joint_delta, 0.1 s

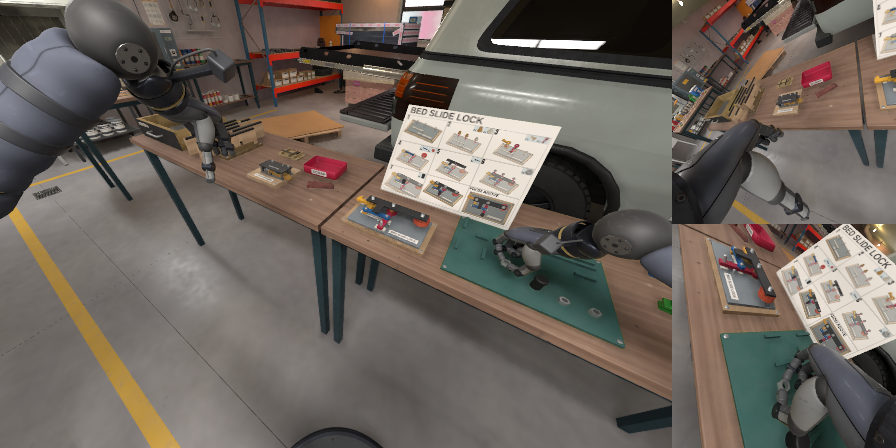R joints 119 97 -118 120 74 -58 23, 447 -425 31, 0 0 -100, 100 8 0, 5, tips 18 32 106, 18 60 108, 6 44 66, -10 40 59, -21 40 53. L joints 99 43 -64 98 71 -99 49, 573 203 249, 0 0 -100, -100 0 0, 96, tips 15 12 123, 21 -106 124, 4 -106 125, -13 -107 122, -28 -104 102. Torso joints 620. Base. Camera 134 -5 452, 75 -5 -66, -6 -100 0

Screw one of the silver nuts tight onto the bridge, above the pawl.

R499423512469542508493495t500503499i501496498m500500498r500501499l500500500 L499500500499500501499500 B500500500
